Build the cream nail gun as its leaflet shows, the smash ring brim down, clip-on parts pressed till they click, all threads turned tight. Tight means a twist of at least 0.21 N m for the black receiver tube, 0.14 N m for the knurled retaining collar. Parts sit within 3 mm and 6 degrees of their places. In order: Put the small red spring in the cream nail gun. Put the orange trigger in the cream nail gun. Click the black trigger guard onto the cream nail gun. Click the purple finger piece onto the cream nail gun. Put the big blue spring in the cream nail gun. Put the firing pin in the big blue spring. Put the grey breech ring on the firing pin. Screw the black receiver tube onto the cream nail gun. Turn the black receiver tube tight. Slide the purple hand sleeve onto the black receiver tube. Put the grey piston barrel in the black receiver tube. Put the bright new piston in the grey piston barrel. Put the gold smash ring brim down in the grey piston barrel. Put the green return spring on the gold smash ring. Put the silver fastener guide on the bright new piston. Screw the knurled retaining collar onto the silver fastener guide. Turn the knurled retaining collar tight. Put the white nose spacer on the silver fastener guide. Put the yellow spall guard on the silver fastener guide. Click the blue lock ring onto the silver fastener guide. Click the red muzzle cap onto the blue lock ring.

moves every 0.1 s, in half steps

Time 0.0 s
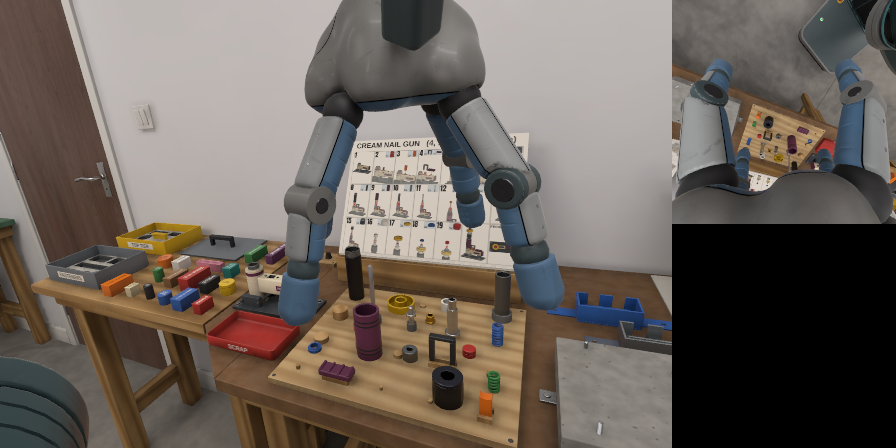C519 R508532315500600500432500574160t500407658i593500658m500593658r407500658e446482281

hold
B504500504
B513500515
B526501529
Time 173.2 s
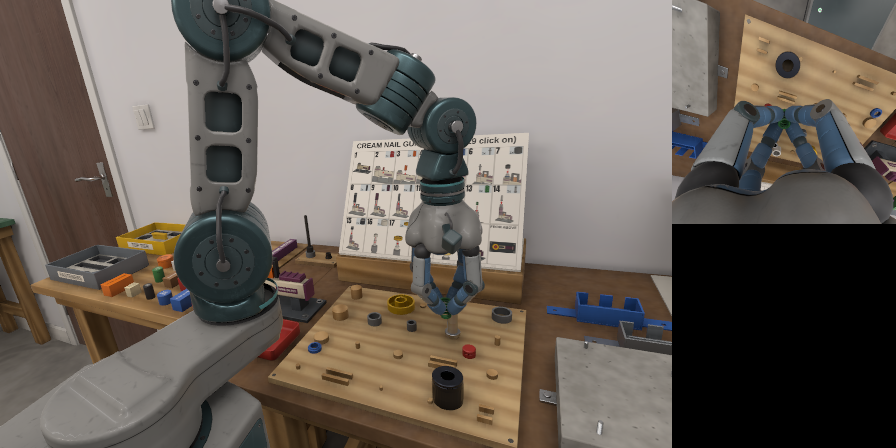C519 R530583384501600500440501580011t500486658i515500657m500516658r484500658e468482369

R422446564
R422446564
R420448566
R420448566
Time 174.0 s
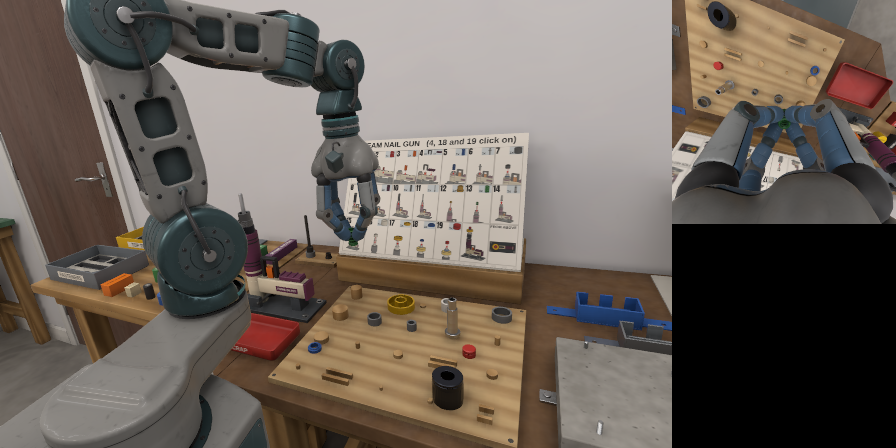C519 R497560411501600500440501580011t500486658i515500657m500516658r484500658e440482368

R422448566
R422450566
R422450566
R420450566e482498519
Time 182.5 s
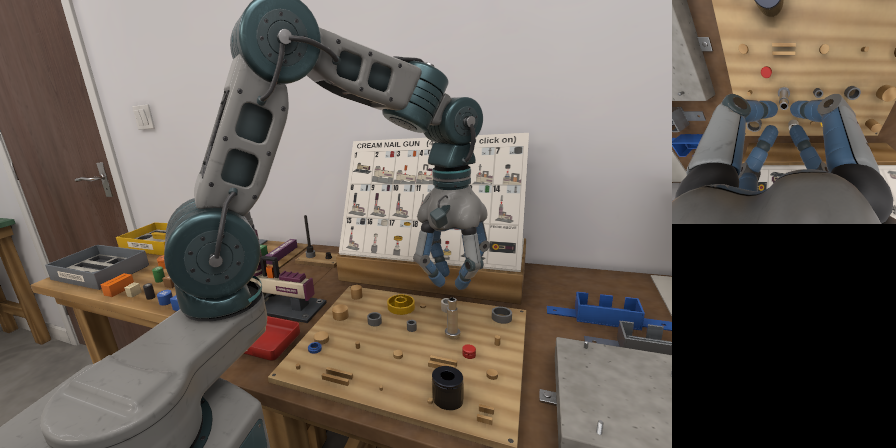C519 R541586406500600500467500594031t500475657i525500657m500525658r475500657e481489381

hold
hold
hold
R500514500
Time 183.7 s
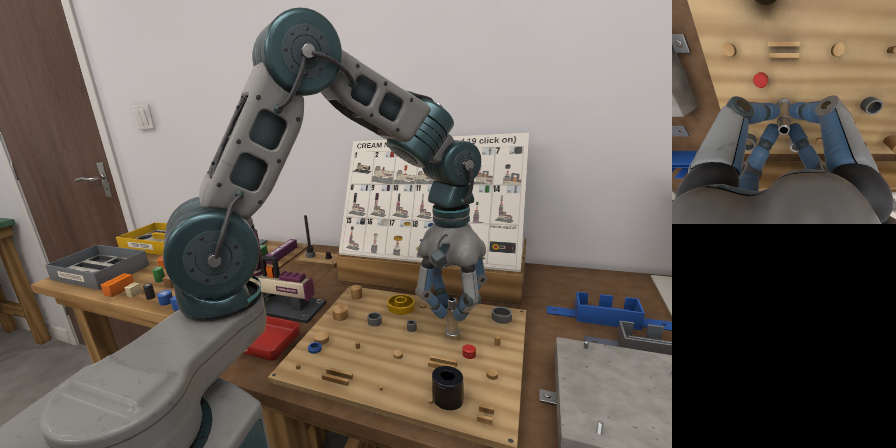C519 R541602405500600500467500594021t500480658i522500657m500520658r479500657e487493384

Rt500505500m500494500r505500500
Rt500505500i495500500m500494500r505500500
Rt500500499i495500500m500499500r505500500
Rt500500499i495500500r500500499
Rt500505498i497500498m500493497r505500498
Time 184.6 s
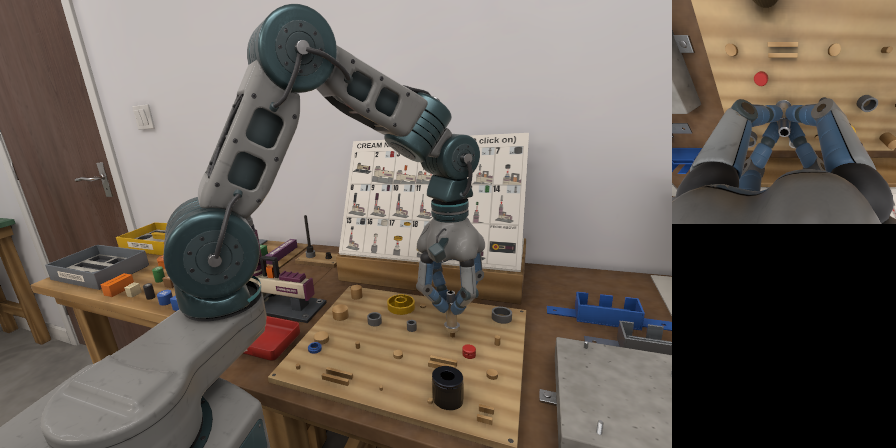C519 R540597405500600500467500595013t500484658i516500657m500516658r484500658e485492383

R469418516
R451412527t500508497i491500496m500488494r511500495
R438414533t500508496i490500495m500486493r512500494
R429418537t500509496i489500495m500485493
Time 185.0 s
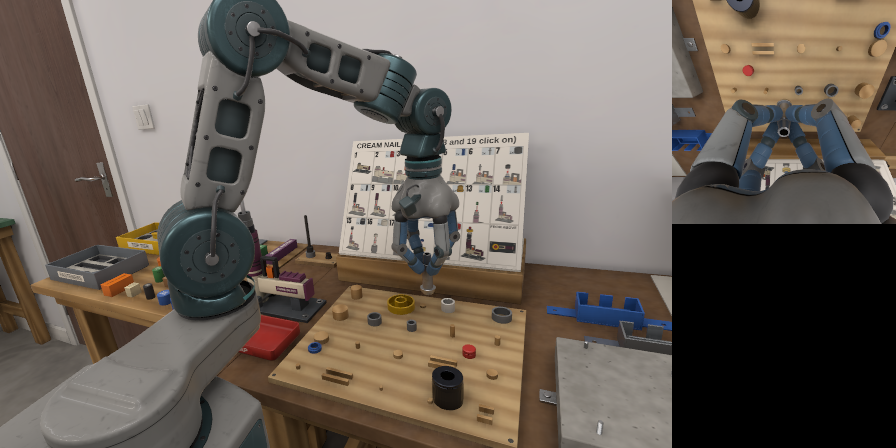C519 R529579411501600500467500595013t500484658i516500657m500516658r484500658e471486381

R422424541
R418428542r513500494
R417432545
R417436545
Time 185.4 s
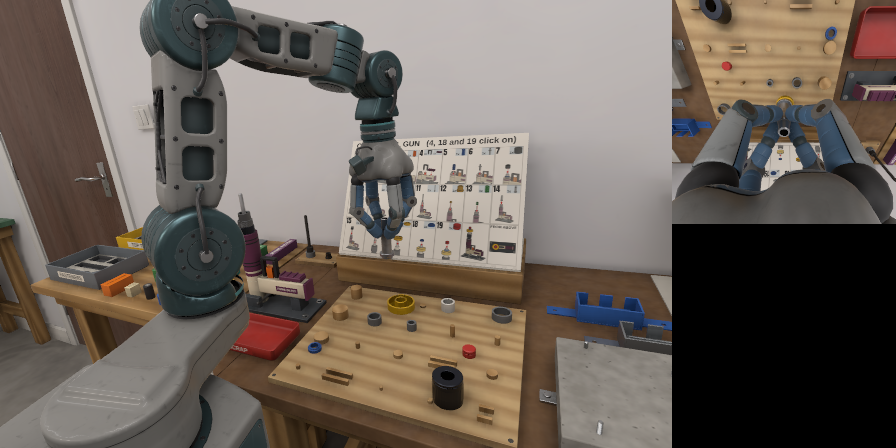C519 R512564420501600500467500595013t500484658i516500657m500516658r484500658e456483379

R415438545501498502500
R413440548e446496498
R413440548
R411442548
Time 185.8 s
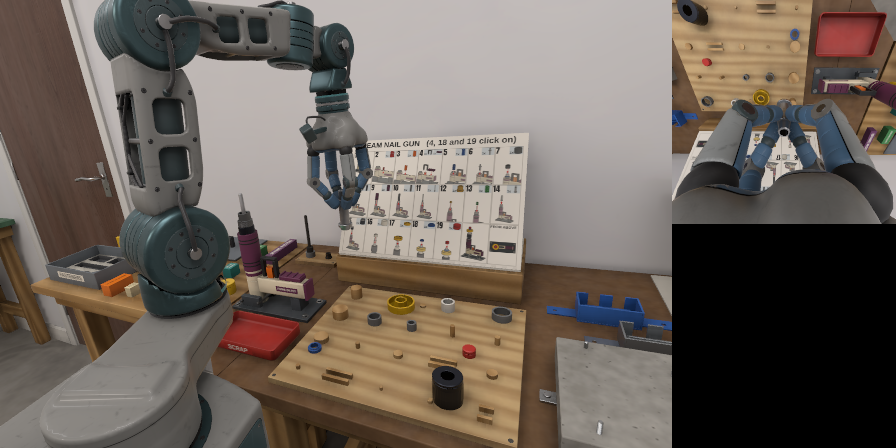C519 R494551430501600500467500594013t500484658i516500657m500516658r484500658e444482378

R413444546
R411446546
R411446548
R411448548
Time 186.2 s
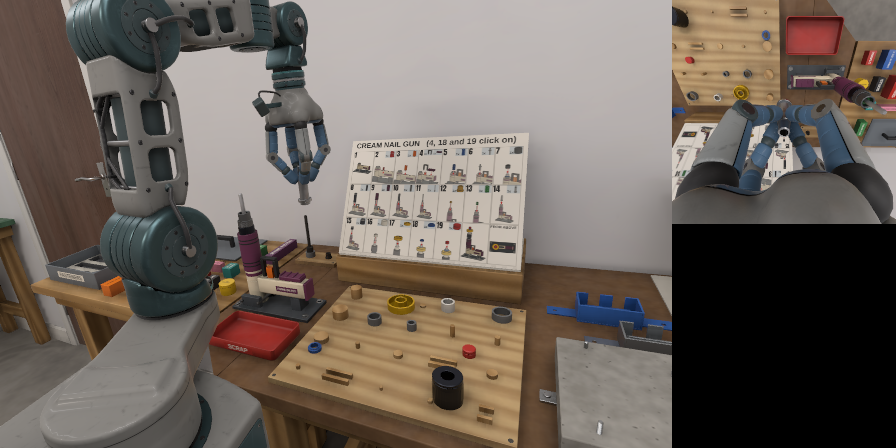C519 R475539440500600500467500594013t500484658i516500657m500516658r484500658e437482378

R411450548
R409452549
R408454551
R408464551
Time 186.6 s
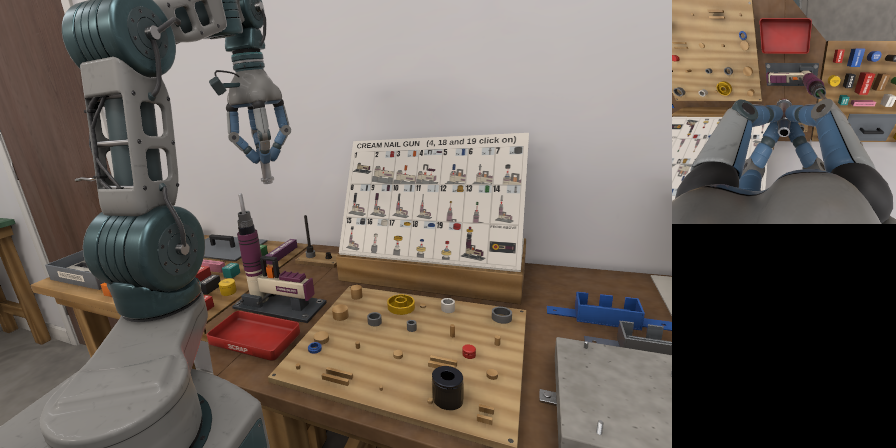C519 R456529450501600500467500594013t500484658i516500657m500516658r484500658e433483383

R411476548
R424488541
R440502532
R462512520
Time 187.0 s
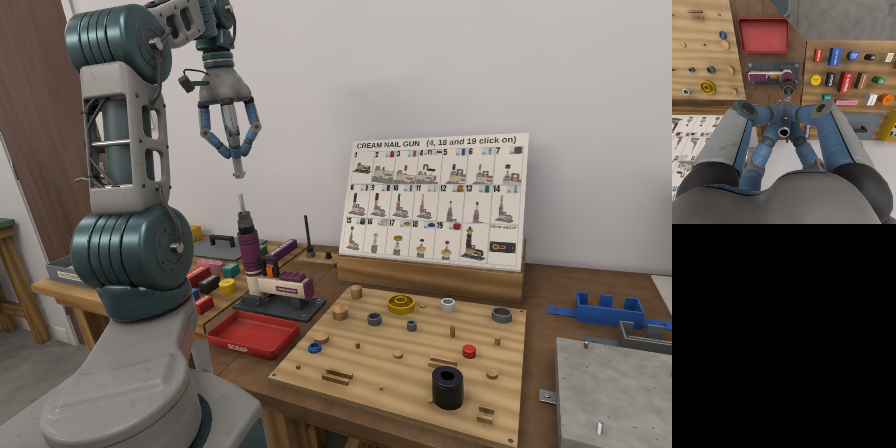C519 R441528458500600500467501594013t500484658i516500657m500516658r484500658e429484390

R482520509
R494518502
hold
R500500500
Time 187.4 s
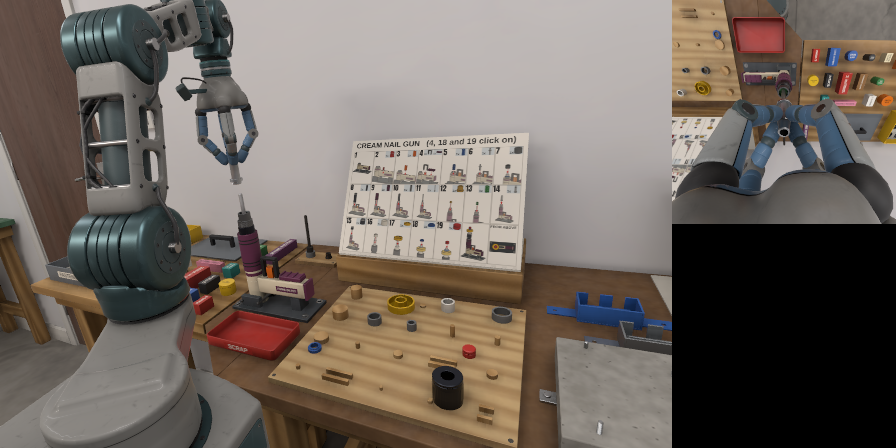C519 R439531459500600500467500594013t500484658i516500657m500516658r484500658e428484390

hold
hold
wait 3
R502508501
R504516501e491500498
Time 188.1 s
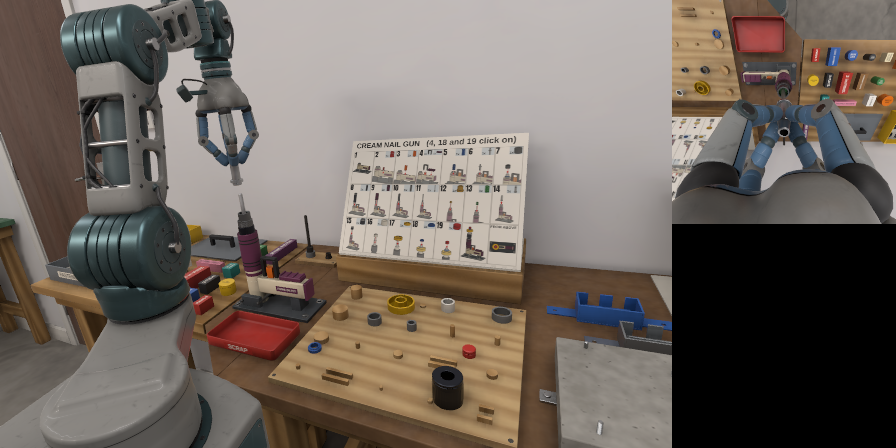C519 R439532459500600500467500594013t500484658i516500657m500516658r484500658e428484390

R504520499
R502518499
R502516499
R502518499
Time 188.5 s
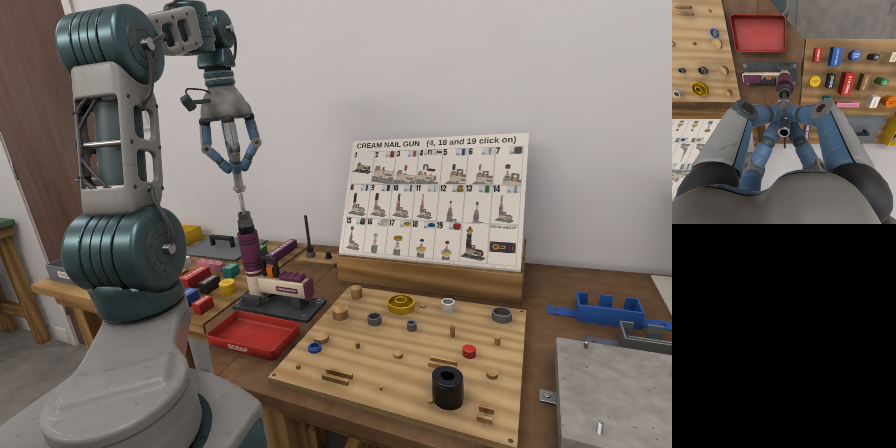C519 R440536459500600500467500594013t500484658i516500657m500516658r484500658e427484389

R498522501
R498528501
R500534500
R499536498
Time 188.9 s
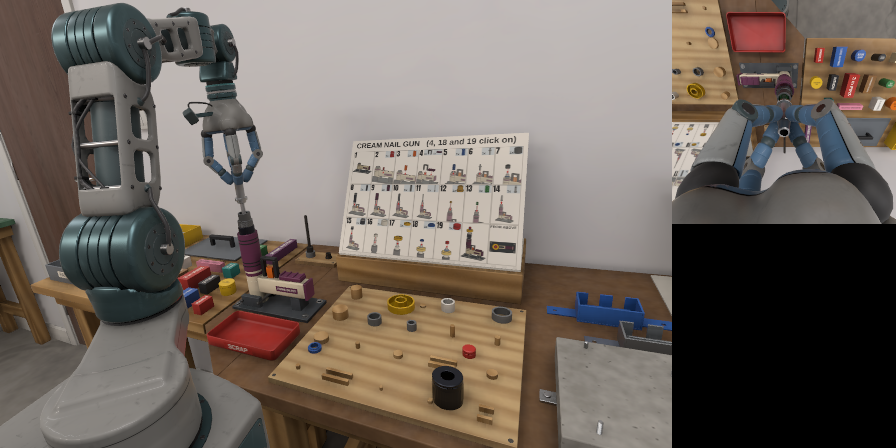C519 R440543459500600500467500594013t500484658i516500657m500516658r484500658e426484389

R499530498t500508496r513500492
R500522500
R500518500
R500516500
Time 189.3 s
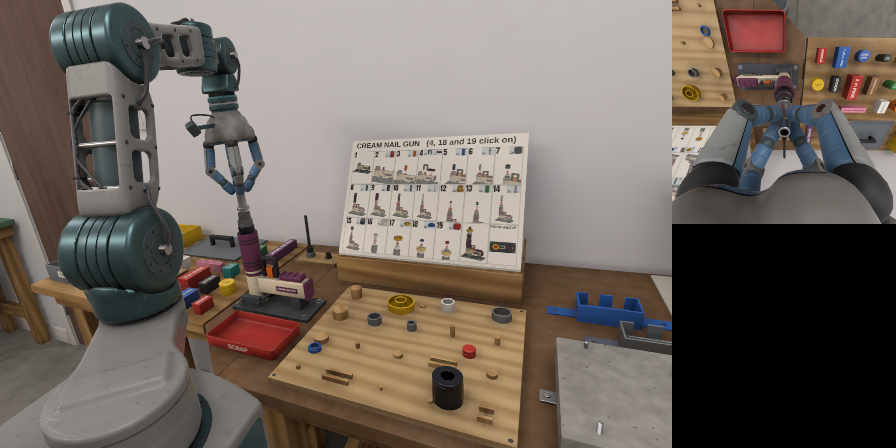C519 R439548459500600500467500594013t500484658i516500657m500516658r484500657e426484388

hold
R500502500
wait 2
R502502499t500504498i494500497m500493496r506500497
Rt500500501i499500500m500501500r500500501
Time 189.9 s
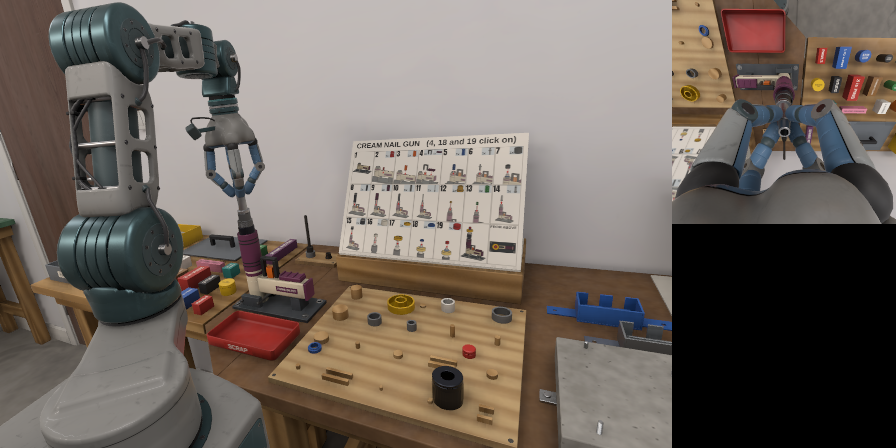C519 R439549459500600500467500594013t500484658i516500657m500516658r484500657e426484388

Rt500498500i502500500m500502500r498500500
R500500500t500496500i504500500m500504500r496500500
Rt500493499i507500499m500507499r494500499
Ri506500500m500506499
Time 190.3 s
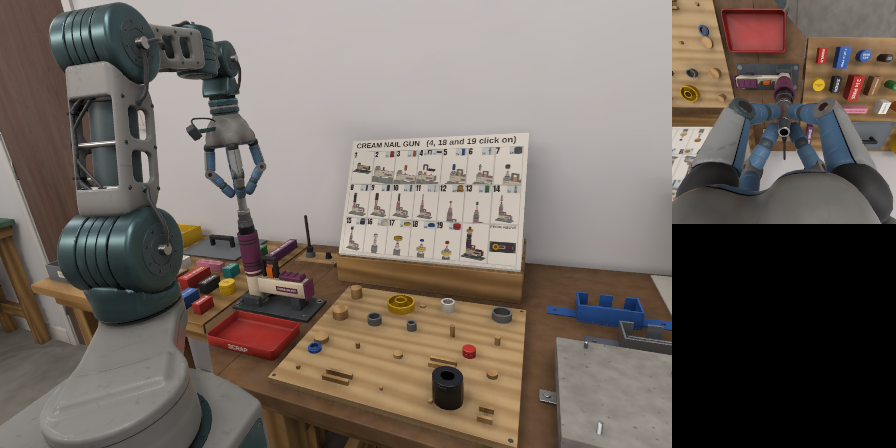C519 R440549459500600500467500594022t500480658i520500657m500520658r480500657e426484388

Rt500497500i503500500m500503499r497500500
R500488500
R500466500
R503448497500498500500t500488500i512500500m500512500r488500500
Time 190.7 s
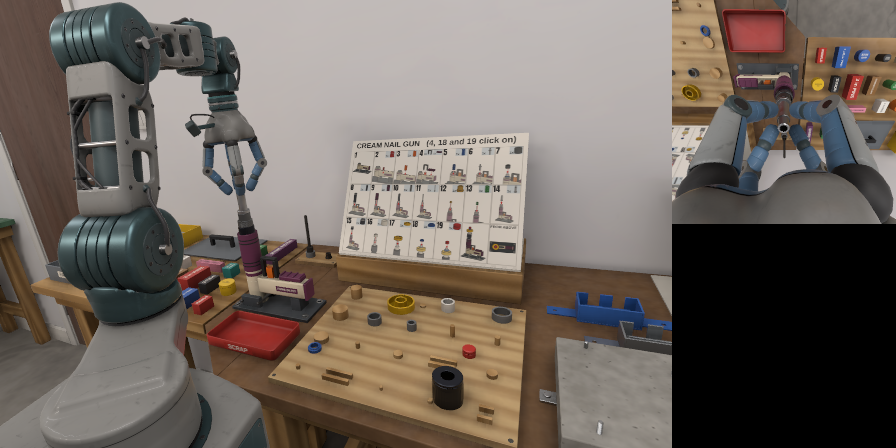C519 R440546459500600500467500594028t500476658i523500657m500523657r477500657e426484388

R508446492500494500500t500486500i514500500m500514500r486500500e499502498
R518454481500492500500e496500491
R530466465500492500500i506500500
R550480448500492500500
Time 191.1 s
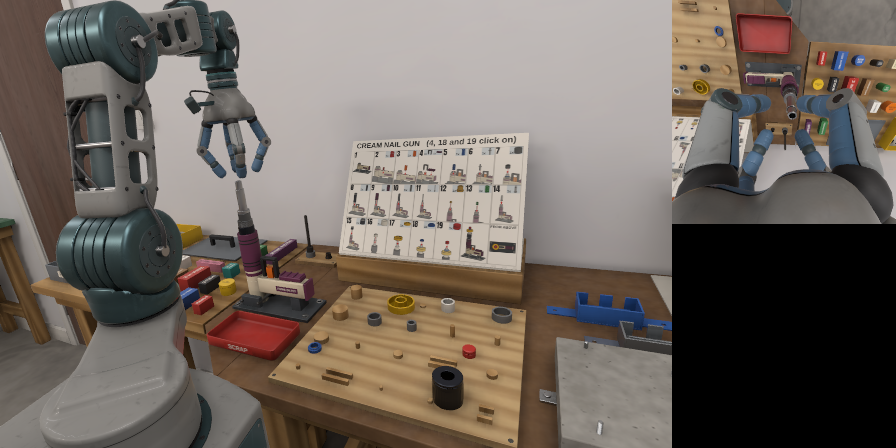C519 R443536455500600500462500593055t500463658i536500657m500537657r464500657e426483386

R569496432500492500500
R575508424498490501500
R577516422498490501500
R577524422498492501500
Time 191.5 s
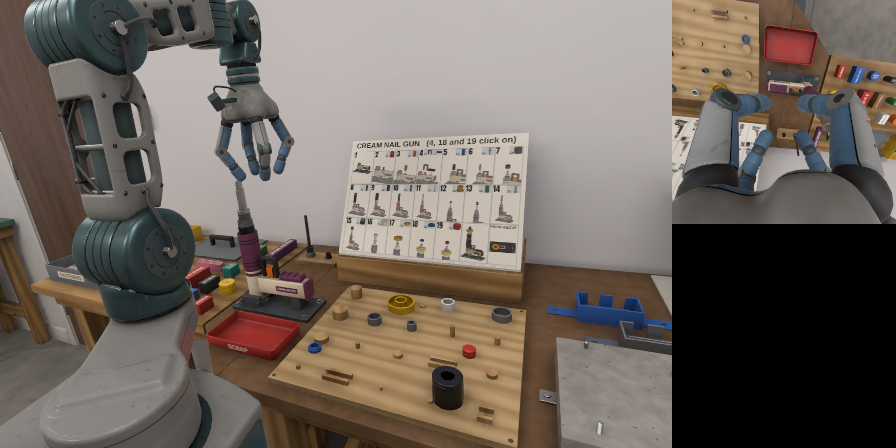C519 R458538440500600500456500590056t500462658i537500657m500537657r463500657e428482375

R575528422500492500500
R575530424500492500500e497502472
R575532424498490499500
R573536425498490499500
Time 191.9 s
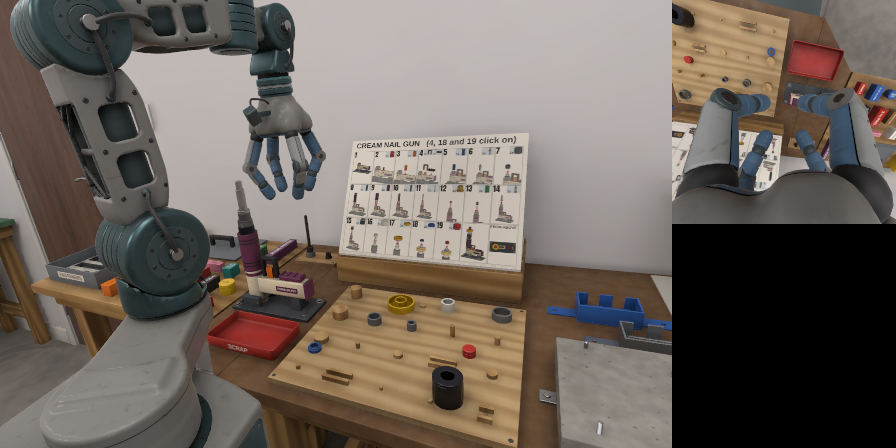C519 R474544424500600501450499586056t500462658i537500657m500537657r463500657e428482368

R573538425499492498500
R573538425500492500500
R573538425498492499500
R573540425498492499500
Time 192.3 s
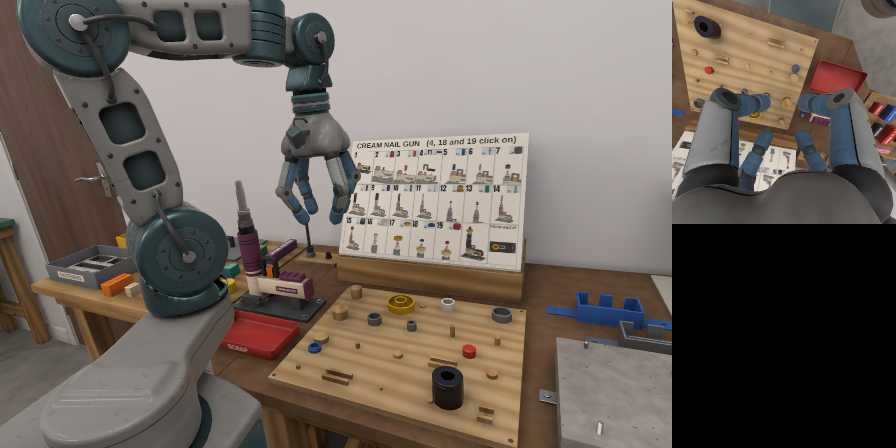C519 R490553408499600501444499583056t500462658i537500657m500537657r463500657e431483366

R573542425498492499500
R574542427499492498500
R574542427499490498500
R572542427499490498500
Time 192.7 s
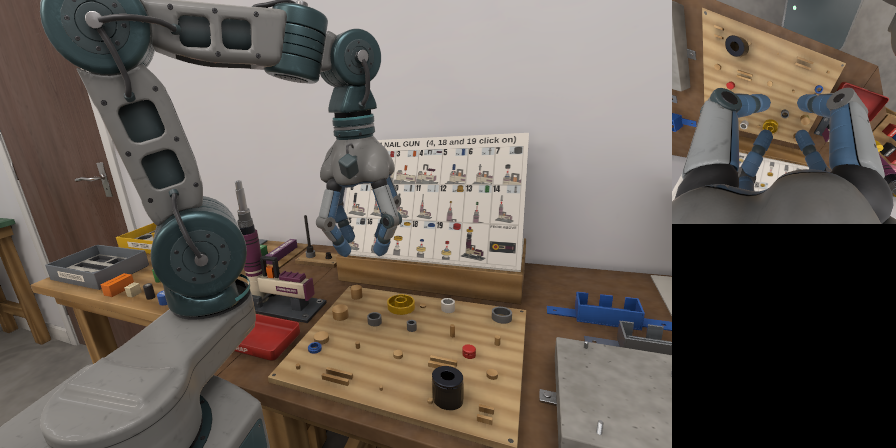C519 R505562392500600501439499579056t500462658i537500657m500537657r463500657e439483367

R572544427498492499500
R570548428498492499500e566494506
R569554430499492498500e571496504
R560566439499492498500
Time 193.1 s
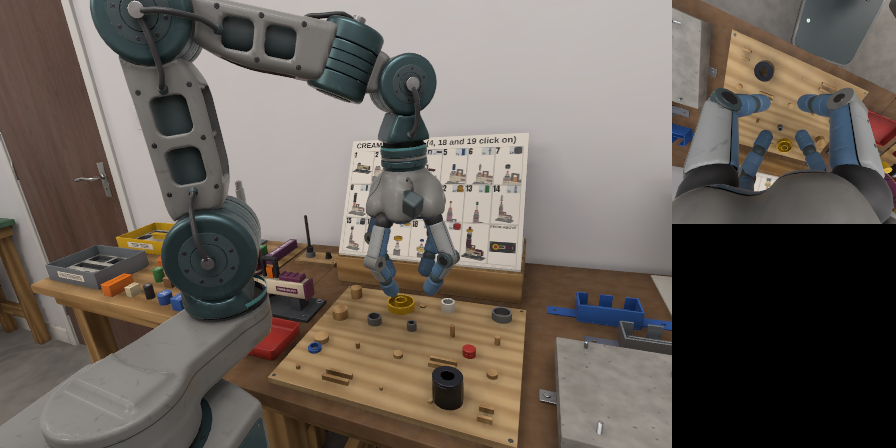C519 R520572377499600500434499575056t500462658i537500657m500537657r463500657e453482368

R553578449499492498500
R540582463499492498500
R523578477499492498500
R510564491
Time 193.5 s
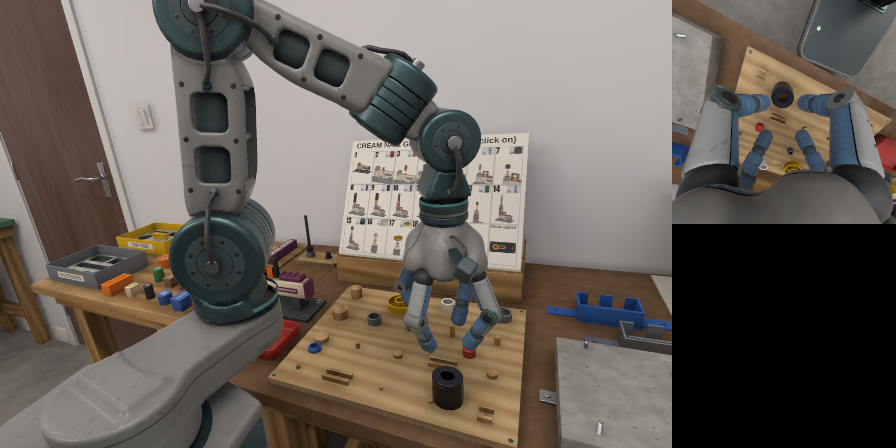C519 R528589368499600501429499571056t500462658i537500657m500537657r463500657e469482366

R502546499499498498500
R501526502
hold
R500502500
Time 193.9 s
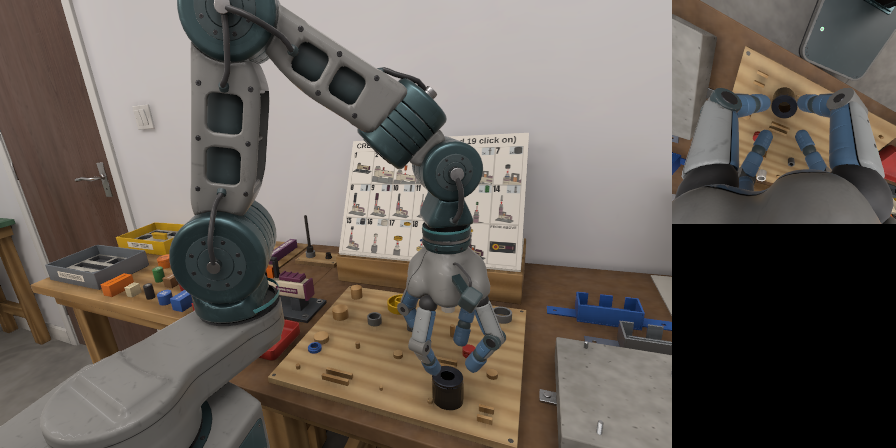C519 R529595368500600500429499570056t500462658i537500657m500537657r463500657e474483366

hold
hold
R498520499
R497540497
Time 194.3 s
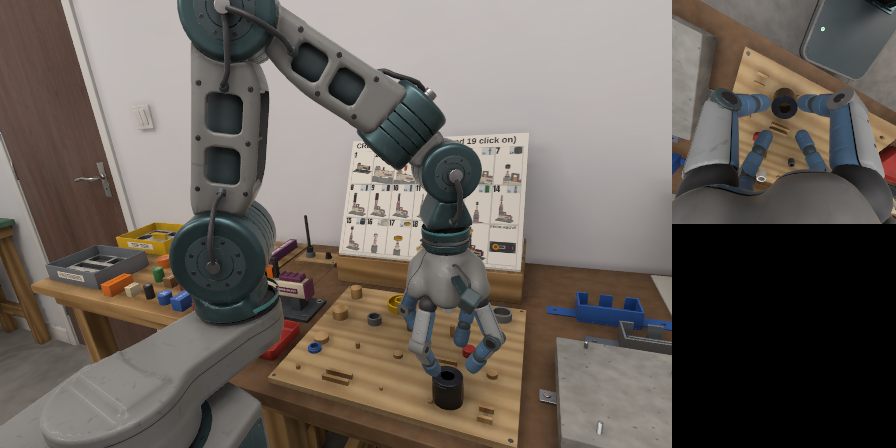C519 R528597368500600500429500570056t500462658i537500657m500537657r463500657e475483366

R499552498
R500550500t500506500i495500500m500495500r505500500
R498540501
R500528500t500506500
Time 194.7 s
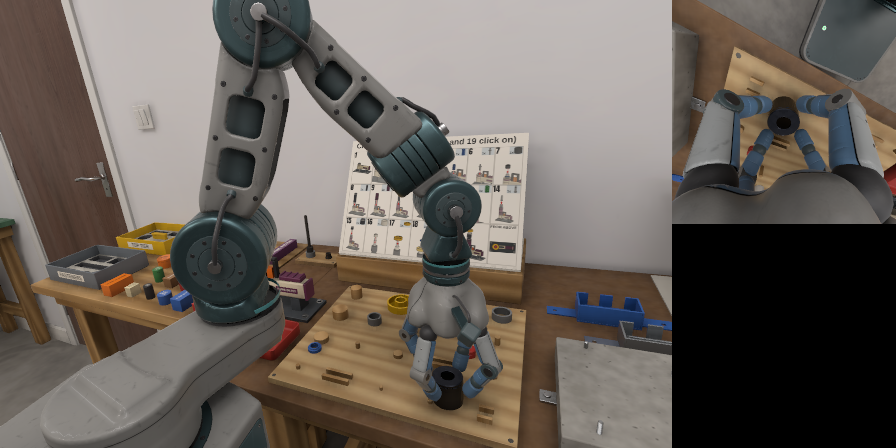C519 R528607367499600500429499570048t500467658i534500657m500534657r466500657e483486366

R500516500t500506500i496500500m500495500r505500500
Rt500506500i496500500m500495500
Rt500501499i496500500m500495500r504500500
Rt500499499i496500500m500501500r500500501
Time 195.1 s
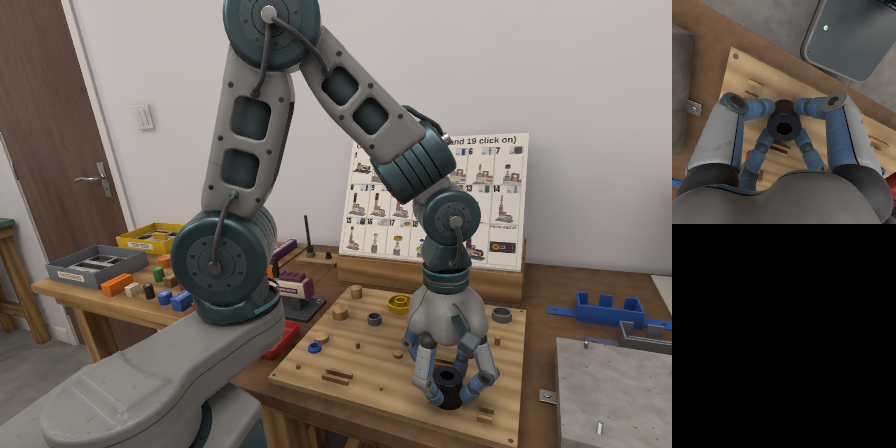C519 R528609367500600500429500570041t500470658i530500657m500530658r470500658e484486366

Rt500503499i499500500m500498500r501500500
Rt500507498i495500498m500494497r506500497
Rt500510497i491500496m500488496r512500495
R498486501t500508498i492500497m500490497r509500497
R496464501500498500500m500491497
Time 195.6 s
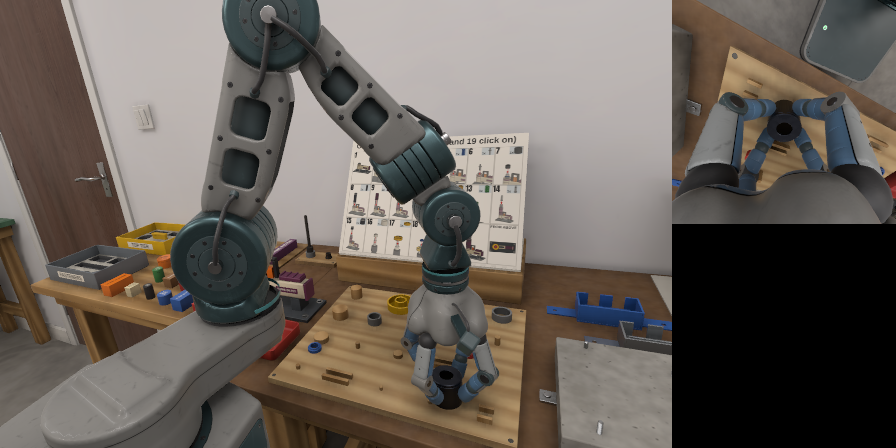C519 R528608367500600500429500570038t500472657i529500657m500530658r471500657e483486366

R490440511500496500500i492500497m500490496r509500497
R479418524500494500500t500508497
R465412538500492500500i490500497m500488496r511500496
R451420550500492500500t500509496i489500496m500487495r512500495
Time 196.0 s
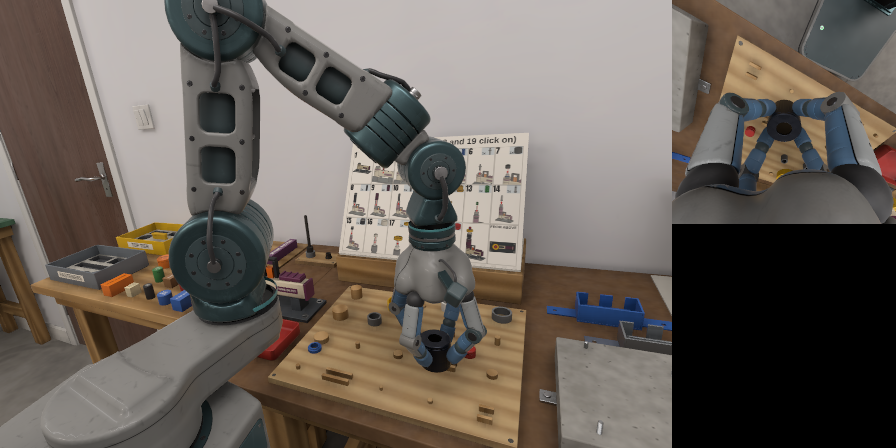C519 R524593372500600500426500567038t500472658i529500657m500529657r471500657e467482367

R441432559500490500500
R438438564499490502500
R435440567499492502500
R435442569501492502500
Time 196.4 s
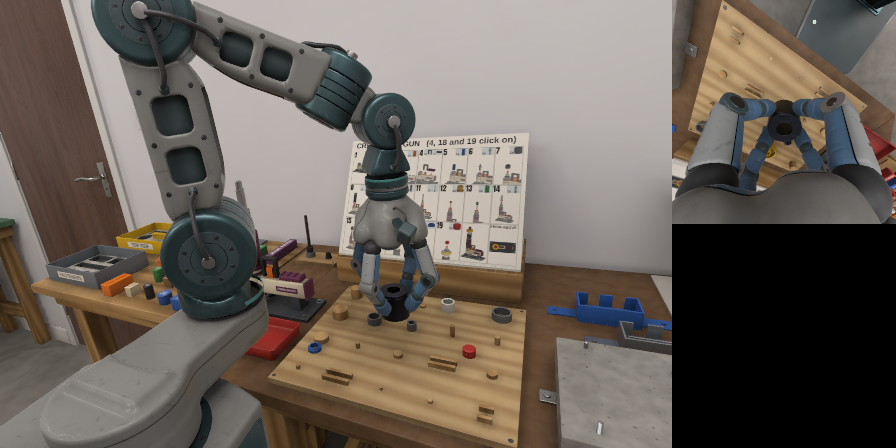C519 R511579385500600500422501562038t500472657i529500657m500529657r471500657e448482368

R435442569501490502500
R435442569500490500500
R435442567500492500500e449502495
R435442569501490502500e458502497
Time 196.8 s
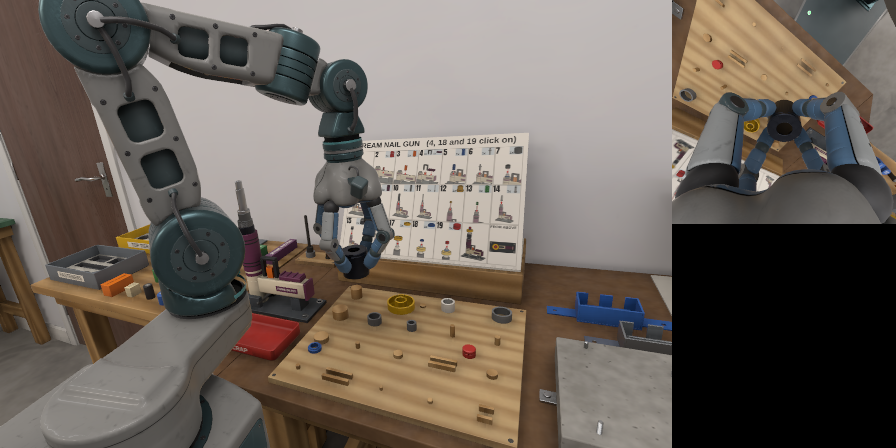C519 R497567399501600500418501557038t500472657i529500657m500529657r471500657e435482367

R435444569501490502500e470500496
R435444569501490502500
R435444567501492502500
R435444569501492502500
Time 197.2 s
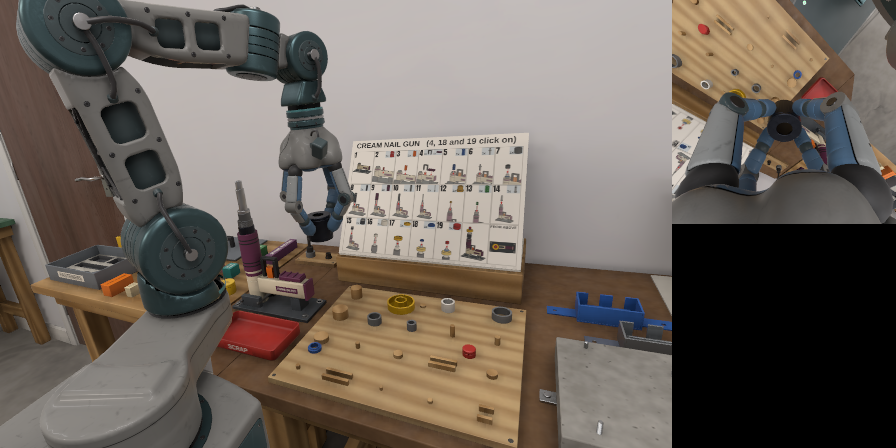C519 R483555413500600499414501552038t500472657i529500657m500529657r471500657e430482365

R435446569502490501500
R435446569502490501500
R435446569500492500500
R433448569500492500500
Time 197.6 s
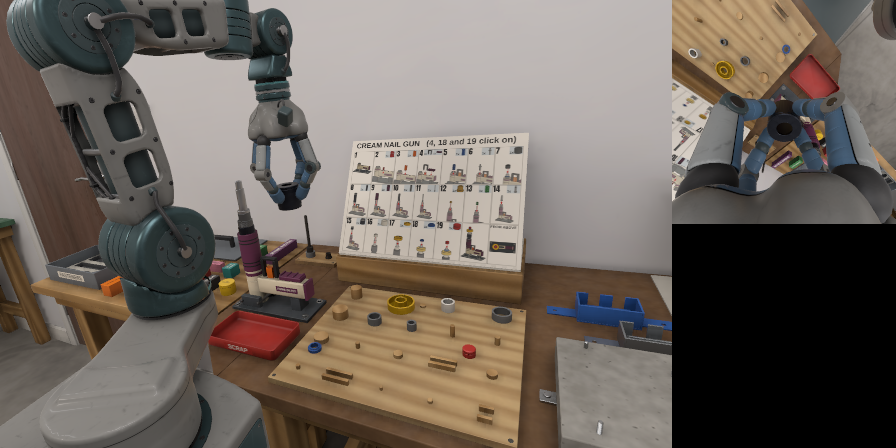C519 R470544427501600500411501546038t500472657i529500657m500529657r471500657e429482368

R434450571501490502500
R433450569501490502500
R434450571500490500500
R432452572502492499500
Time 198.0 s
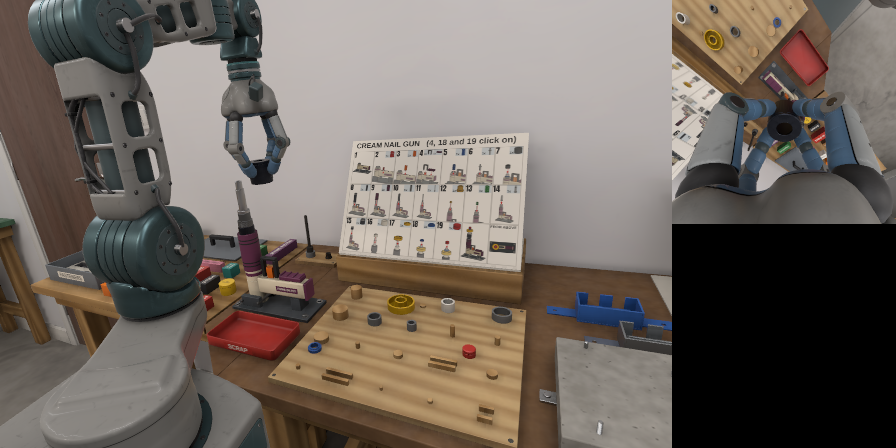C519 R455533442500600499408500540038t500472657i529500657m500529657r471500657e430482376

R433464569502492499500
R438476564501492502500
R452488552501492502500
R463500539501492502500
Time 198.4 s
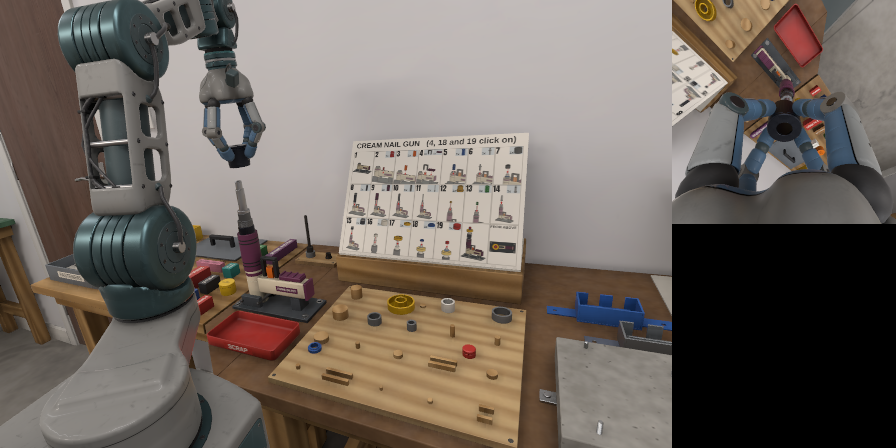C519 R443528456500600499406500535038t500472657i529500657m500529657r471500657e430483388

R476508525502494499500
R488516511502496499500
R499516502e491500498
R502508499501498502500
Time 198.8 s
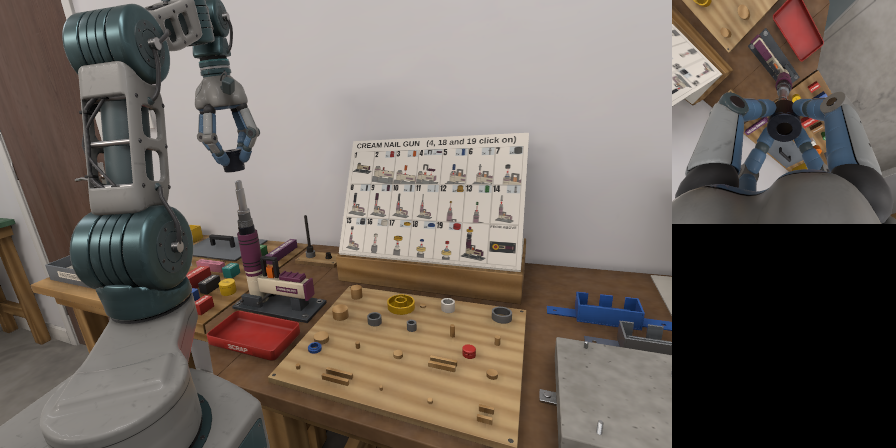C519 R439531459500600500405500532038t500472657i529500657m500529657r471500657e428484390

hold
Ri488500495
hold
hold
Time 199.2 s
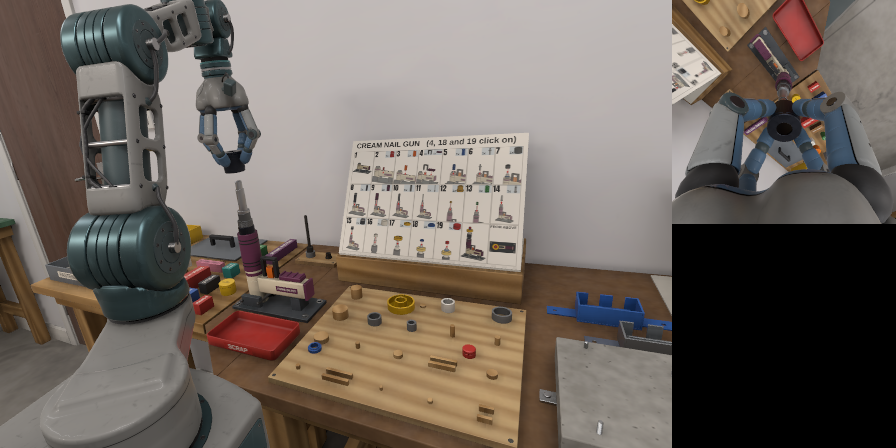C519 R439531459500600500405500531038t500472657i528500657m500529657r471500657e428484390

hold
hold
R502506499
R502516499
R502520501
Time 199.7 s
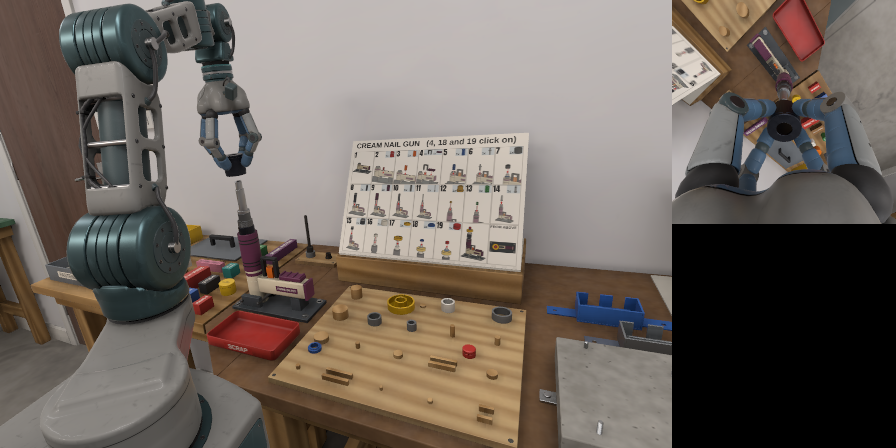C519 R439534459500600500405500531038t500472657i528500657m500529657r471500657e428484390

R502520501
R502520499
R499522498
R499530498
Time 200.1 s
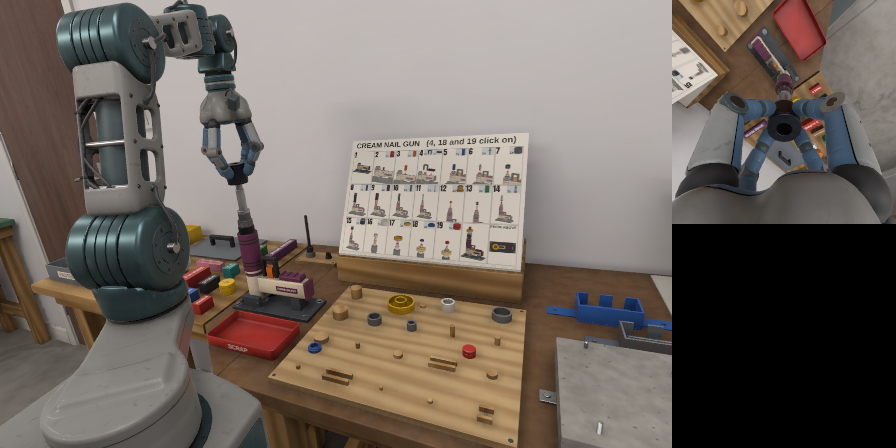C519 R440539459500600500405500531038t500472657i528500657m500529657r471500657e427484389

R500542500t500508498m499487495
R500552500
R498554501
R498556499
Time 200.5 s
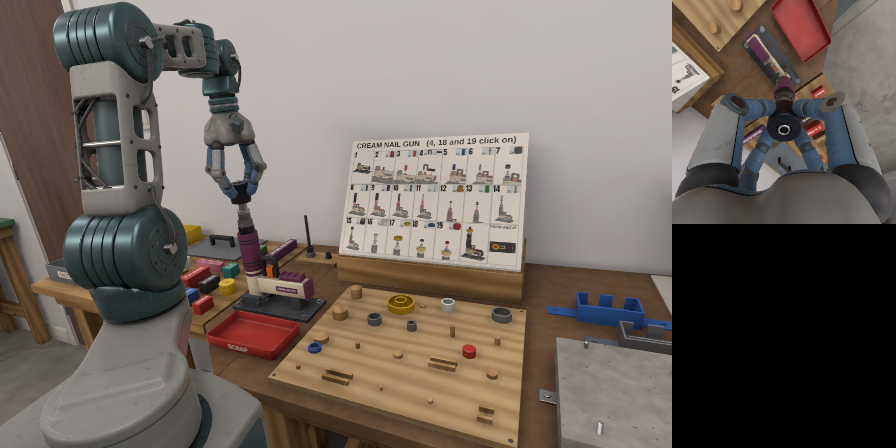C519 R439550459500600500405500531038t500472658i528500657m500529657r471500657e427484388

R499554498
R500544500
R500534500
R500526500
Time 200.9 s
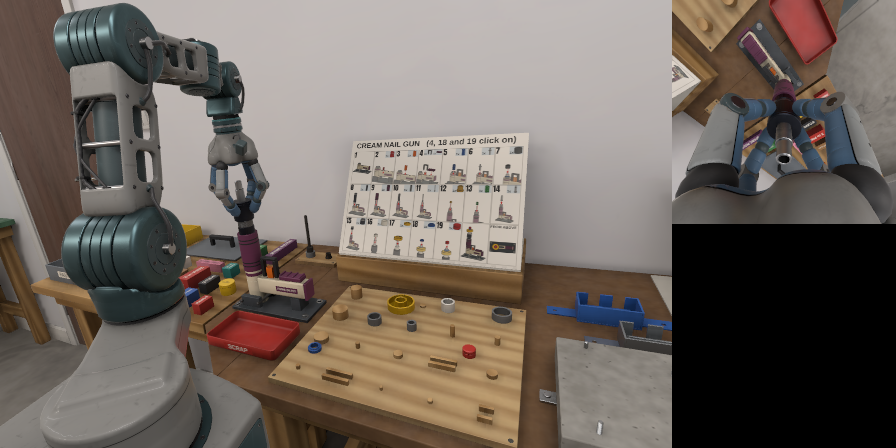C519 R439559459500600500405500531038t500472658i528500657m500529657r471500657e427484389

R500520500
R500512500
hold
hold
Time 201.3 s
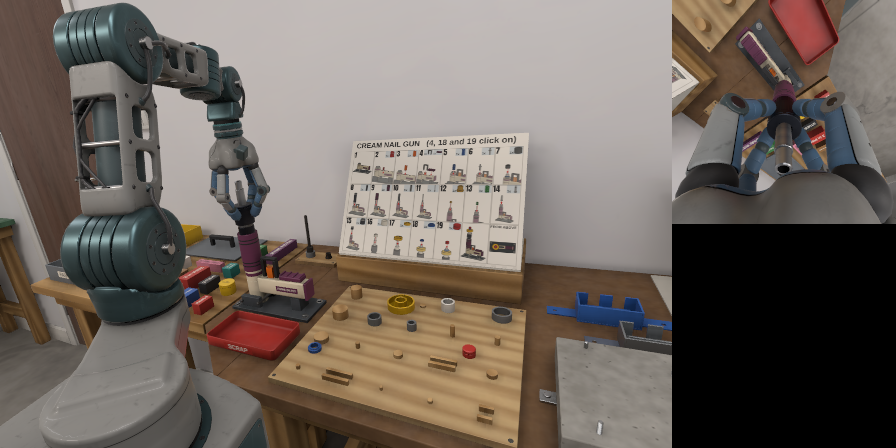C519 R439561459500600500405500531038t500472658i528500657m500529657r471500657e427484389

R501504502500544500500
R501504502500586500500
R499504502500604500500
R501504502500606500500e483506505
